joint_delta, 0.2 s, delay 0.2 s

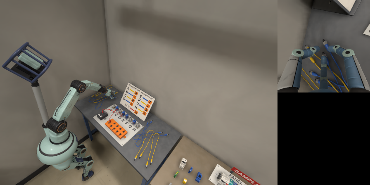R joints -21 38 88 -65 21 -98, 662 194 51, 64 -5 -77, -77 6 -64, 27, tips 0 -21 147, 19 11 147, -19 11 147. Torso joints 262. Base. Camera -3 -928 1191, 55 54 -64, 74 -67 7

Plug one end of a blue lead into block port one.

R501520478501506506499t500500500i500500500m500500500
